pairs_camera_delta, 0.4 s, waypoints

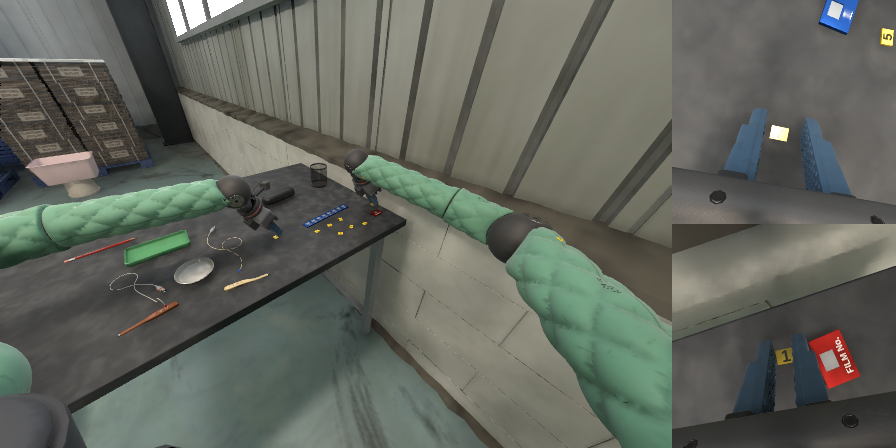R 153 -93 920, 40 58 71, 53 48 -70, 15. L -206 19 760, 31 50 81, 78 36 -52, 29. Camera 484, 0 -82 -57

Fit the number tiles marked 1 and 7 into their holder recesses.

R: position x=+3 y=-6 z=-10 rotation rx=+0.0 ry=-14.2 rz=-9.5 grip=-7 | L: position x=+0 y=+0 z=+1 grip=+1
